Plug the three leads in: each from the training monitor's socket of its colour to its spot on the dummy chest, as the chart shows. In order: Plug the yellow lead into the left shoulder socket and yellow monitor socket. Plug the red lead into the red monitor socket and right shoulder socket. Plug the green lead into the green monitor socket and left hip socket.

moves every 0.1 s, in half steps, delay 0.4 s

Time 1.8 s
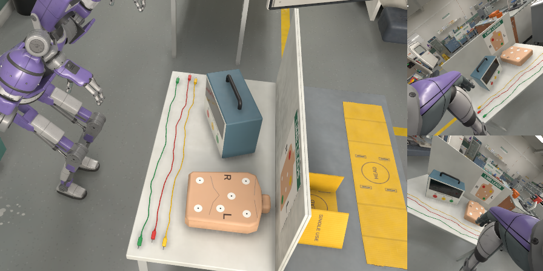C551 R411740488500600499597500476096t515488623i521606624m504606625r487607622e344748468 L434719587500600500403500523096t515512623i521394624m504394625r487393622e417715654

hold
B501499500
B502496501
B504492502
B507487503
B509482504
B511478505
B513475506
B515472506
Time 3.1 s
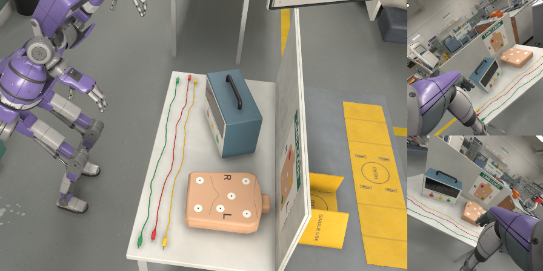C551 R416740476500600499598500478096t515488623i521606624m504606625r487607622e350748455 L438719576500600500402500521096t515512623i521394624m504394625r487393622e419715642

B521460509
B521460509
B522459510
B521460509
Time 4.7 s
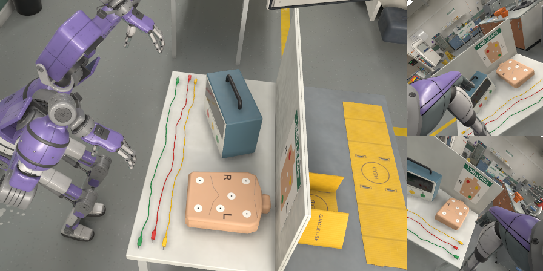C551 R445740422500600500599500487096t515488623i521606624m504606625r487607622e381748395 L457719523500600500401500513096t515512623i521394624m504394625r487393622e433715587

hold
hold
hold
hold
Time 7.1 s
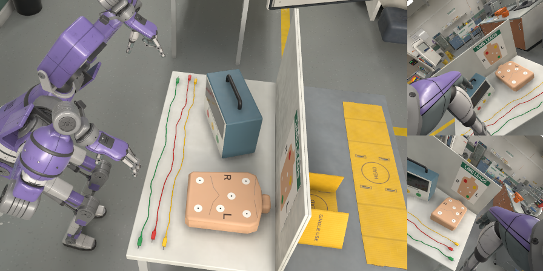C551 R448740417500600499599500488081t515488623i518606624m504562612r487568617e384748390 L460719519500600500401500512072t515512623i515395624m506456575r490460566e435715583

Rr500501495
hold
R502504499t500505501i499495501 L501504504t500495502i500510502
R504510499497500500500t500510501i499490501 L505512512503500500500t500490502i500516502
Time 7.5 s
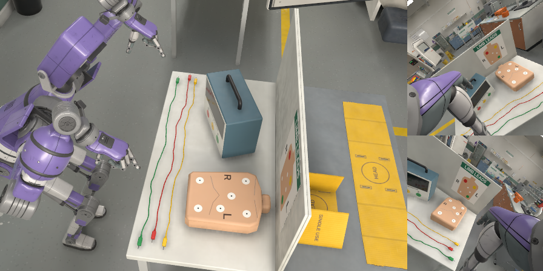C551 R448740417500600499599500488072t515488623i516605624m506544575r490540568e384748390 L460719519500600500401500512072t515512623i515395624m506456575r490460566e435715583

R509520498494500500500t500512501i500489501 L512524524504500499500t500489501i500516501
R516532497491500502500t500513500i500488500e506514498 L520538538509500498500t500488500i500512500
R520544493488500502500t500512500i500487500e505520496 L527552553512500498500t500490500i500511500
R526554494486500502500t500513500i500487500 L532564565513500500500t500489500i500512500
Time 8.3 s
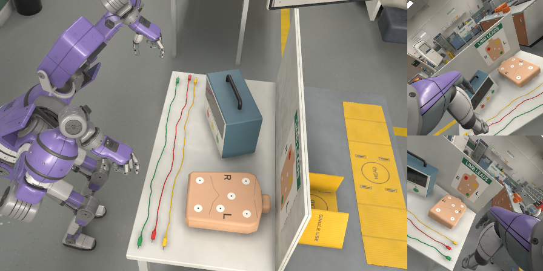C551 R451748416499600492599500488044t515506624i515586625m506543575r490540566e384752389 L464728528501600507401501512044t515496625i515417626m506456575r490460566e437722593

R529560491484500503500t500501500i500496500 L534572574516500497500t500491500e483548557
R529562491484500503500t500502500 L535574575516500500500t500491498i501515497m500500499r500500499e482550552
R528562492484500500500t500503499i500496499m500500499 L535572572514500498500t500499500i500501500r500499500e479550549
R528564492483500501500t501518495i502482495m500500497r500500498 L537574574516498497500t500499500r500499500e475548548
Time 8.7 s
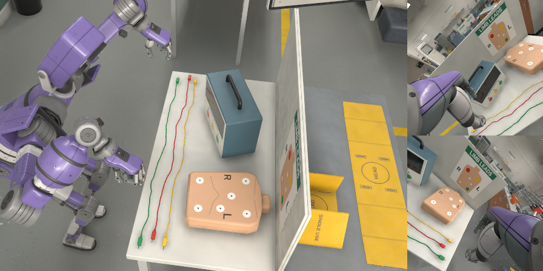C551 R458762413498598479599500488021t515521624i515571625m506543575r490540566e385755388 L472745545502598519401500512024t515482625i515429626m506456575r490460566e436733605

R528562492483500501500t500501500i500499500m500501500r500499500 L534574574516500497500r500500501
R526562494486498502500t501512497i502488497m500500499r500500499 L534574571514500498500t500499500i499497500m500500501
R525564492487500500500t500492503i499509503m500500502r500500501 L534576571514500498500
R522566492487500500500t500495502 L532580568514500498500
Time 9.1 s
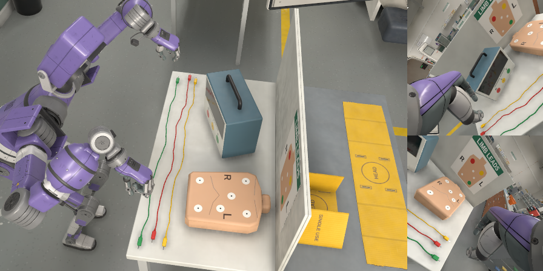C551 R463773411497595469599500488017t515524624i515568625m506543574r490540566e386758388 L479758559503596528401500512014t515475624i516436625m506456574r490459566e431743616

R520568493487500500500t499492502 L530584566514500498500
R520568493488500502500 L530588563514500498500
R520564493488500502500 L529586559513500497500
R520566493488500502500 L528588560513500497500
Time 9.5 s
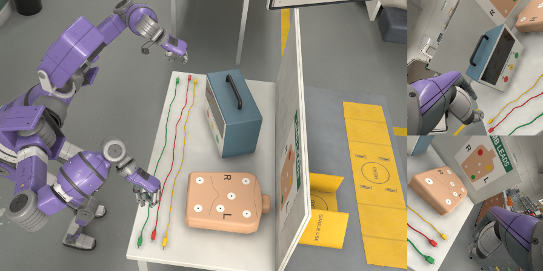C551 R469788409495591458599500488011t516528624i516565625m506543574r490540566e388761388 L486776576504592539401500512017t515475624i515431625m506456575r490460567e426753623

R520566496487498500500e515508503 L528588560512500498500
R519568494487500500500e517506504 L529590562513500500500e480524514
R520566493489500499500 L529590562513500500500e484520509
R520568493490500501500 L529586559513500497500e490518506
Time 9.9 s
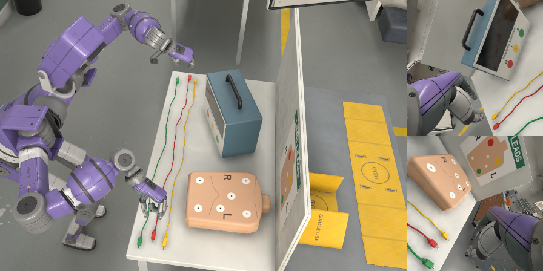C551 R473800408494587452599500488016t515525624i515568626m506543575r490540566e391765389 L492791587505588547401500512017t515475624i515431625m506456575r490460567e420762628

R519566494488500502500 L527586559513500497500
R517558496490500501500 L524576553510500497500
R513542497493500501500 L519558541507500499500
R507530496496500501500 L513540528504500499500
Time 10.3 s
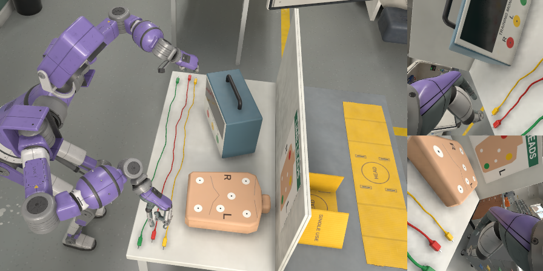C551 R477815406494583444599500488016t515525624i515568626m506543575r490540566e396767390 L498811602506583556401499511017t515475624i515431625m506456575r490460567e417766630

R506518498 L507524515504502499500
hold
L501502502
hold
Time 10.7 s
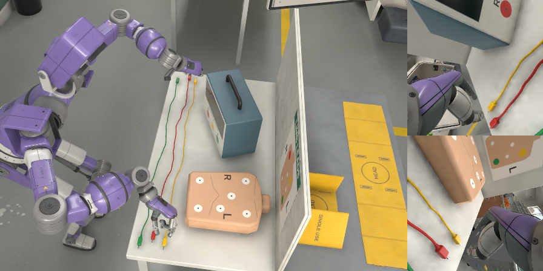C551 R480824405493579439599500488016t515525624i515568626m506543575r490540566e400771392 L503824611506579560401499511017t515475624i515431625m506456575r490460567e417770630

hold
R497512500499498498500t500503499i500497499 L500512500t500499500
R496524501t501509498i501491498m500500498r500500499 L498524501499498498500t500489498i501511498m500500498r500500498
R496538501498498501500t500504499i500496499m500500499r501500500 L498536501t500498500i500502500m500500499r500500499
R500540503t501510498i501490498m500500498r500500498 L500540503t500490498i501509498r500500499
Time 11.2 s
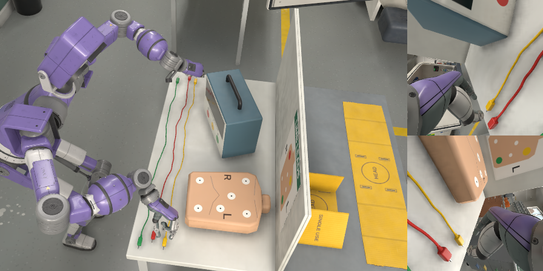C551 R481825405493579439599500488016t515525624i515568626m506543575r490540566e401771392 L503826612507579561401500512017t515475624i515431625m506456575r490460567e417770630

R498536501t501516495i502484494m500500497r500500497 L501536502t500503501i499497501m500500501r500500501
R500524500t499496501i499505501m500500501r500500501 L501526502
R498514501t499490503r500500502 L500512500
Rt501485504i498513503
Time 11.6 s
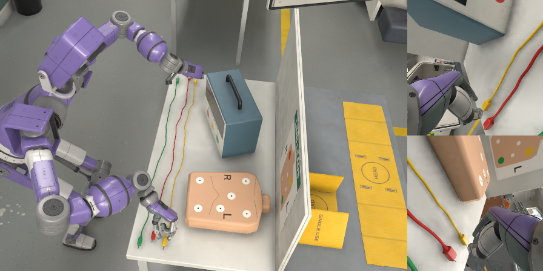C551 R480832405493578438599500490006t516532623i516562624m506543573r490540565e401773392 L503832612507579561401500511008t515470624i516436625m506456573r490460565e418772630

Rt503488503i499506501 Li500499500
Rt502497501i500501501 Lt500501500
Rt500501500i500499500
Rt500508500i500497500 Lt500497500i500503500
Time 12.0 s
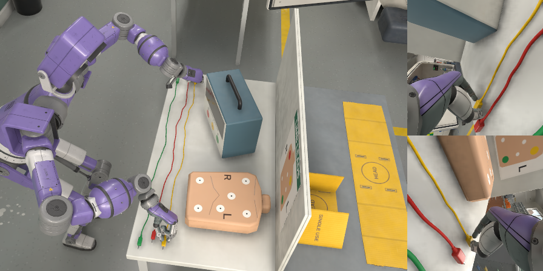C551 R480835405493578438599500490011t514528624i515566625m506543574r490540566e401775393 L503835613507579561401500511011t515472624i515434625m506456574r490460566e418773629

Rt500508499i501493499 Lt500495500i500505500
Ri500494500
Rt500506500i501495500 Lt500495500i501505500
Ri500496500 Lt500496500i501505500
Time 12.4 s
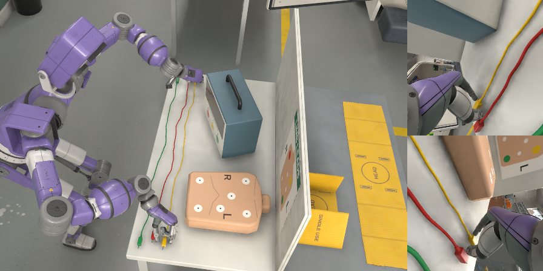C551 R480835405493578438599500490014t515526625i515567626m506543574r490540566e401775393 L503835613507579561401500511012t515472624i515434625m506456574r490460566e418773629

Ri501495500 Lt500496500i501505500
Rt500505498i500494498 Lt500495498i500506498
Rt502517493i503483493m500500498r500500498 Lt502483494i503517493m500500497r500500497
Rt503528487i505473487m500500497r500500497 Lt503472488i505527487
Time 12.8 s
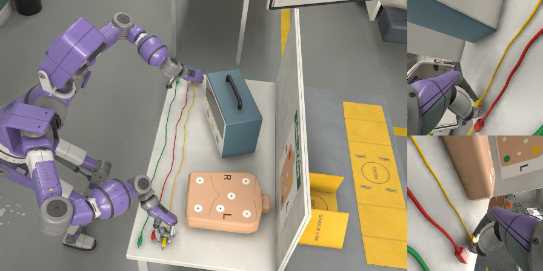C551 R480835405493578438599500490003t515534625i516561626m506543574r490540566e401775393 L503835613507579561401500511004t515467625i516440626m506456574r490460566e418773629

Rt504532485i506471485 Lt504469486i506529485m500500497r500500497
R500498500m500500497r500500497 L499500498t504469486i505529485m500500497r500500497
R500490500503500497500m500500497r500500497 L495496497m500500497r500500497
R502478499506502495500m500500497 L488492495500502500500m500500497
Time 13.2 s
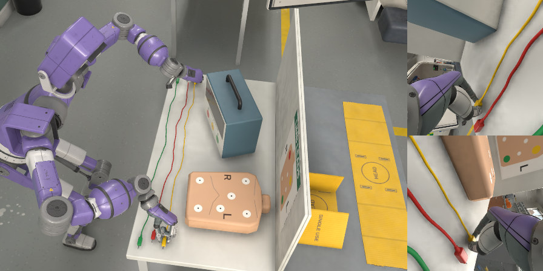C551 R480835405493578438599500490001t515535624i516558625m506544573r490540564e401775393 L503835613507579561401500511001t515465624i517442625m506456572r490460564e418773629

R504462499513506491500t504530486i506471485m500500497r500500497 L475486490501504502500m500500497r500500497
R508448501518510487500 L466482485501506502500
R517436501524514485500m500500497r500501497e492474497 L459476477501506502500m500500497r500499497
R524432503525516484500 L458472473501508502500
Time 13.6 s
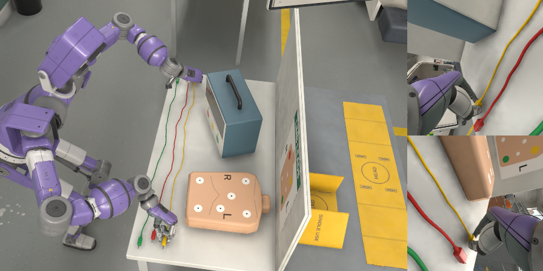C551 R480832405495580441599498489000t515536624i516558625m507544569r490540561e400774392 L501834612507579561401500512001t515465624i516442625m506456569r490460561e417773630

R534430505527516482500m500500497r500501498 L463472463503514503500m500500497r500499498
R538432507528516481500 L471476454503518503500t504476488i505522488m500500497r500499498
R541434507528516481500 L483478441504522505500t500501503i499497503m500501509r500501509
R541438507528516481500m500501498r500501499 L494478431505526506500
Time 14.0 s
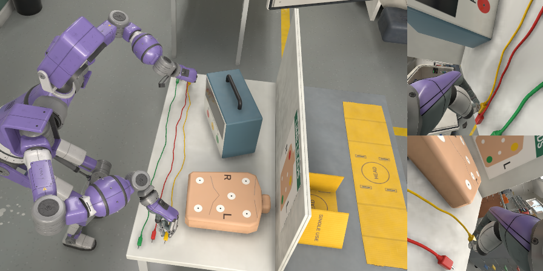C551 R483821406498588453597491480000t515536624i516558625m507544566r490541558e398769391 L494830608510578561401499516000t515458622i517449623m506456566r490459558e413771632

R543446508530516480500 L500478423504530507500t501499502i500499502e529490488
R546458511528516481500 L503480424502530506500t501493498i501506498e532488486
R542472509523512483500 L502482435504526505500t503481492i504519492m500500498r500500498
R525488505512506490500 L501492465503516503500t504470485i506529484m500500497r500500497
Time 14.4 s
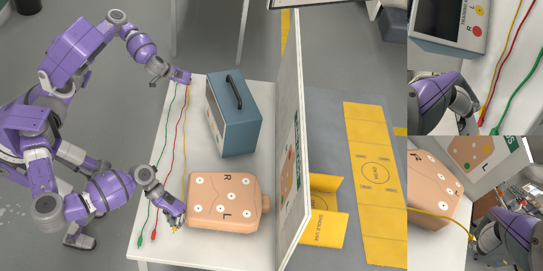C551 R493807409508596474592483464000t515536624i516558625m507544563r490542556e400767392 L491824594518577561406495534000t514459625i516446626m506457573r490460565e413771632

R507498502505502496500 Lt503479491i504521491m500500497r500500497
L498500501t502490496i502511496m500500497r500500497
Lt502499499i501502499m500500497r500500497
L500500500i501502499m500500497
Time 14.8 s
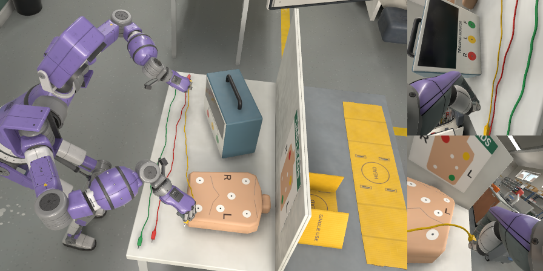C551 R500802410515598487587480456001t515536624i516558625m507545563r490543556e403766393 L491821584525576560412492547000t514457624i516448625m506457572r490460564e419769629

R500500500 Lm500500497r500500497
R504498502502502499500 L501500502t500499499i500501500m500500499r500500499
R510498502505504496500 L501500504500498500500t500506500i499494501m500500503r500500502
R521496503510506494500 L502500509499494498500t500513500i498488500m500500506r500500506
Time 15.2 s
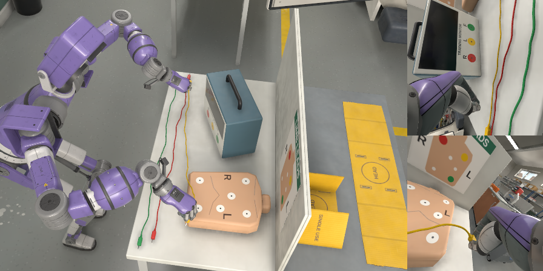C551 R500802411515598487587480455001t515536624i516558625m507545563r490543556e403766393 L491821584525576559412492547000t515459624i517447625m506457568r490460560e418769629

R534496505518508490500 L506500513499490498500t500513500i498487500m500500506
R546494508522512486500 L510500518499488498500i499491500m500500502r500500504
R553496510525516484500 L510500521499488498500m500500502
R559494513527516479500 L510500523497486497500
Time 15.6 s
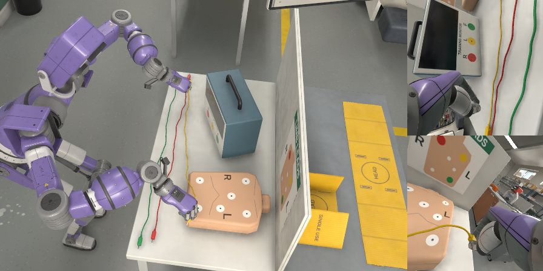C551 R503801411518598491585480452001t515536624i516558625m507545563r490543556e404766394 L491821585524577560411493545003t515466624i516440626m506457572r490460563e418769630

R561494513529516478500 L510500523497484497500t501500501
R561496513530516480500 L510500523499484498500
R560498515530518480500 L511500522499486498500
R560498515528518481500 L512502524497486497500t500499500
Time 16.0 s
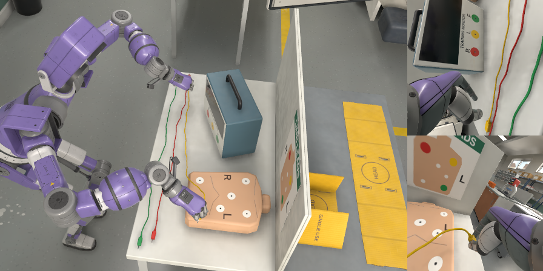C551 R513801414528596505578480441001t515536624i516558625m507545563r490543556e410768397 L493821588520577561408494538012t514472624i515434626m506457574r490460566e418769629

R560496515527516479500 L510504523499486496500
R559500513527516479500 L510504523500486497500
R557504514527516479500 L510506523499486498500
R560510515530516480500 L511508522497484497500
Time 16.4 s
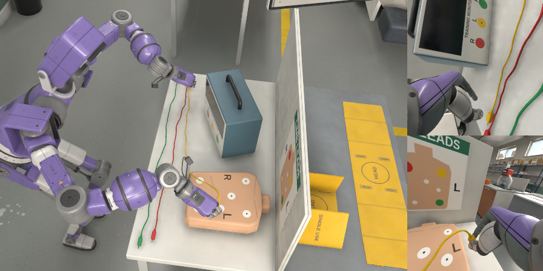C551 R526800417542588520568484428001t515536624i516558625m507545563r490543556e417771401 L495822593515578561404496528012t515472625i515434626m506457574r490460566e419769629

R560518515528516481500 L511510522497486497500
R556528513526516481500 L510510521499486498500
R549534514523514483500 L508510519499488498500
R535532510517510489500 L506508516499490498500
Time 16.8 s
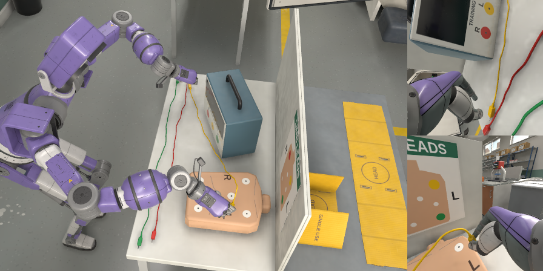C551 R540800421558574533557492418001t515536624i516558625m507545563r490543556e424774407 L497823599509578562401499516011t515472624i515434626m506457574r490460566e419770629

R524526506512506492500 L503504510
R513514502506504495500 L502502506500496500500
hold
hold
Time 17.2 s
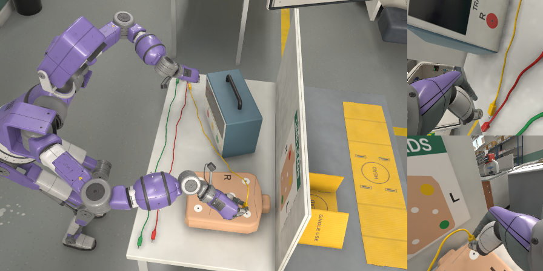C551 R549806424567564537550499413001t515536624i516558625m507545563r490543556e430780415 L498825602505579561400500509011t515472624i515434626m506457574r490460566e420771628

hold
hold
R500500500 L500502497500498500500i500501500
L501516489502486499500t500497499i500503499
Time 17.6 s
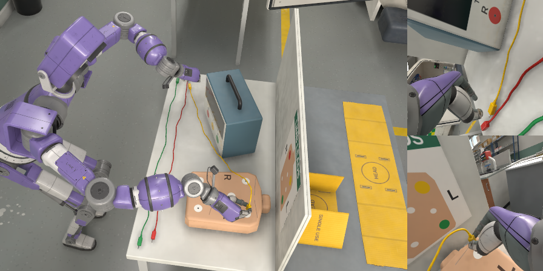C551 R551807424569561538548500412001t515536624i516558625m507545563r490543556e431782416 L499825603504579561400500507011t515472624i515434626m506457574r490460566e421771628

L503530482502474499500t501488497i501512497m500500498r500500498e545506472
L503540485500470500500t500497499i500504499m500499500r499500500e550512466
L505540493499472498500t501489497i502511497m500500498r500500498e538510473
L502534499t499505502i499493502m500500501r500500501
L500522500500494500500
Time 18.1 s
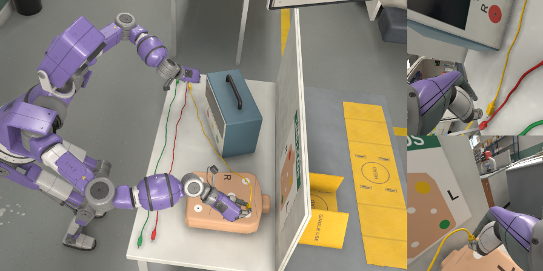C551 R550807424569562538548500412001t515536624i516558625m507545563r490543556e431782416 L499828601499578562400500498006t515468623i516438625m506457574r490460566e425772625

L491512505t499508502
L487506509t500506501
L489500515t501502500
L494498518t501500500i500501500
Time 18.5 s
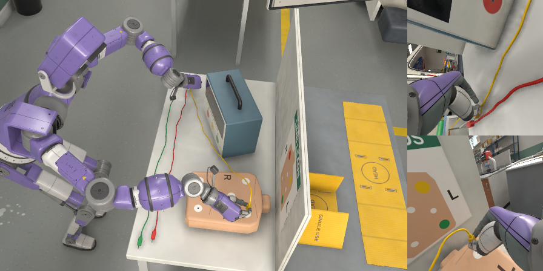C551 R551807424569562538548500412001t515536624i516558625m507545563r490543556e431782416 L499835600491579561401500485006t515468624i515436626m506457574r490460565e431774621

L499498514t500499500
hold
hold
Li500501499
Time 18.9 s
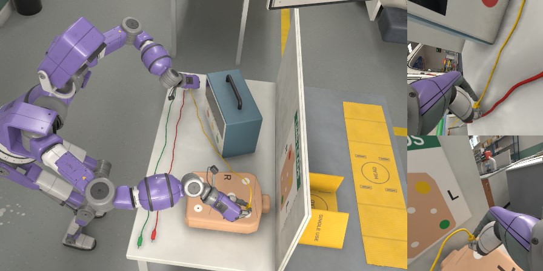C551 R551807424569562538548500412001t515536624i516558625m507545563r490543556e431782416 L497835603491579561401500486009t515470624i515435626m506457574r490460566e428774623

hold
L498500504
L498500510
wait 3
Lt500497500i500501500
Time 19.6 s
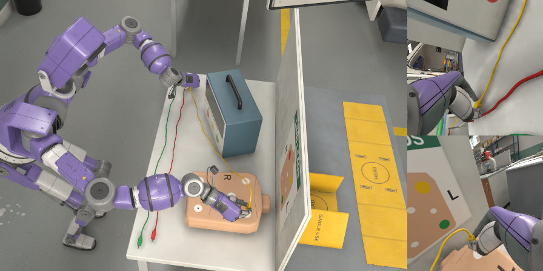C551 R551808424569562538548500412001t515536624i516558625m507545563r490543556e431782416 L497835604491579561401500486008t515470624i516437625m506457574r490460566e427774624

Lt500495500i500503501
hold
Lt500495500i500504500
Lt500499499
Lt501488496i502514495m500500499r500500499
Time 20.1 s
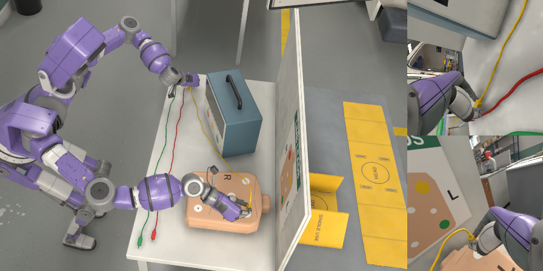C551 R551807424569562538548500412001t515536624i516558625m507545563r490543556e431782416 L496835605491579561401500486005t515468624i516438625m506457574r490460566e427774624

Lt503477490i505525489m500500497r500500497
Lt504468485i506531484
Lm500500497r500500497
L495494497500502500500t503470486m500500497r500500497
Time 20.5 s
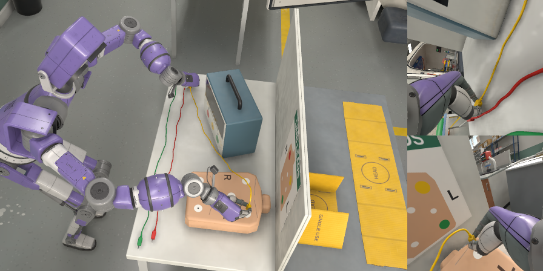C551 R551807424569562538548500412001t515536624i516558625m507545563r490543556e431782416 L497835605491579561401500486001t515465624i516441625m507457574r490460565e427774624

L491486492500506500500m500500497
L483474483501510502500m500500497r500500497
L479468473503516503500
L479464457504524505500t505471487m500500497r500499497
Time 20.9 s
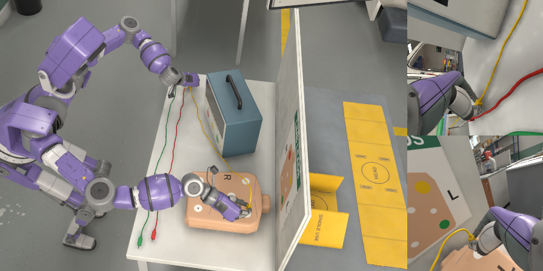C551 R551808424569562538548500412001t515536624i516558625m507545563r490543556e431782416 L496835604492579561401500487000t515464624i516442625m507456570r490460561e426774624

L483464446504530505500
L491470437502532506500
L496476430504536507500t505471486m500500497r500499498
L500478426504538507500e519486489
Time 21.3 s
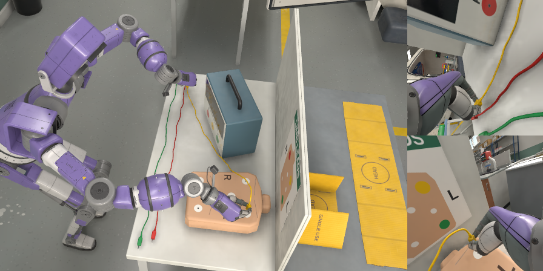C551 R551807424569562538548500412001t515536624i516558625m507545563r490543556e431782416 L492828598499577563400498500000t514464624i516442625m507456567r490459558e424772626

L500478426504538507500e521484487
L499478425504538507500m500499499r500499500e524488482
L497480426505538506500e524488482
L502484425504538505500
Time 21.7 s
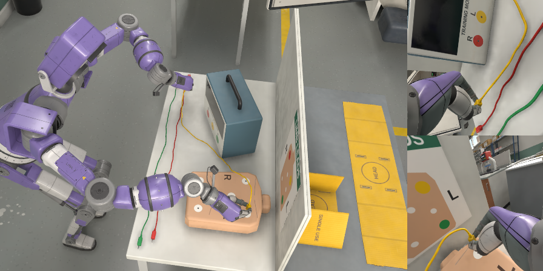C551 R551808424569562538548500412001t515536624i516558625m507545563r490543556e431782416 L492823585510576564403494522000t514464623i516441625m507456564r490458556e427770624

L503488424502538506500
L506492421504540507500
L508500420504540507500
L511506417504540507500t506471487
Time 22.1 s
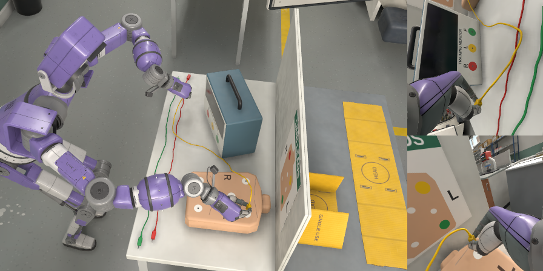C551 R550808424569562538548500412001t515536624i516558625m507545563r490543556e431782416 L492819570524575562413489547000t514464623i516441625m507455563r490457556e432768621

L511512417504538507500e537494460
L512512419502538506500e534494460
L514514417502538506500e533498459
L516514423502538506500e530500458
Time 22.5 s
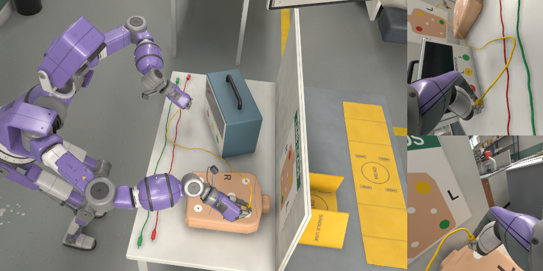C551 R551807424569562538548500412001t515536624i516558625m507545563r490543556e431782416 L494819553537575556430483569000t515464623i516441625m507455563r490457556e439767614

L520514431504536505500
L528514450504532505500
L537514469502528506500
L542514491501522504500
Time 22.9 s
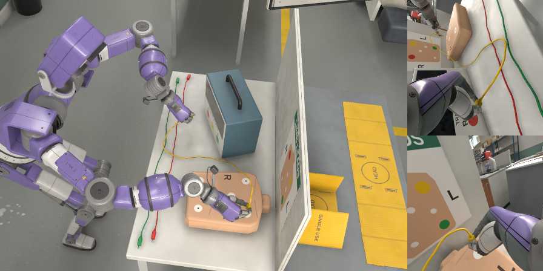C551 R551807424569562538548500412001t515536624i516558625m507545563r490543556e431781416 L497821536547575546451478585000t515464624i516442625m507455563r490457556e446766606

L542512503501516502500
L533510508500510500500
L521506506500506500500
hold
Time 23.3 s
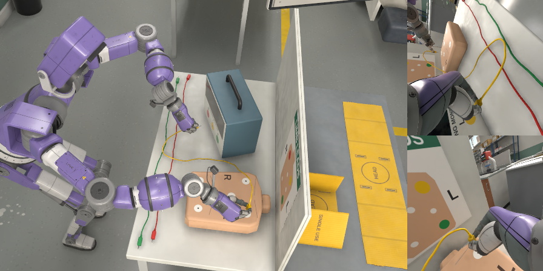C551 R551808424569562538548500412001t515536624i516558625m507545563r490543556e431781416 L505824528553576538470474592000t515464624i516442625m507455563r490457556e449767601

hold
L500500500
hold
hold
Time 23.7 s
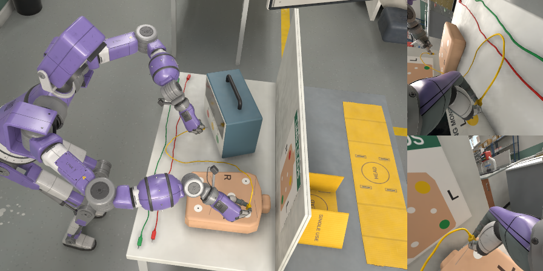C551 R551807424569562538548500412001t515536624i516558625m507545563r490543556e431781416 L510826529555576536475474593000t515464624i516442625m507455563r490457556e449767601

R500504500 L504500502
R500510500 L510500505t506471486
R501516502 L514500507
R501518502 L515502508
R501518502 L516502507
R500516500 L515500505
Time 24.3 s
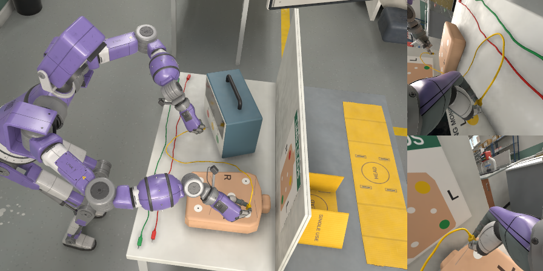C551 R550808424569562538548500412001t515536624i516558625m507545563r490543556e431782416 L511826530555576536475474593000t515464624i516442625m507455563r490457556e449767601

R500514500 L514498504
R500514500 L511500504
R500510500 L510500502
R500508500 L508500503
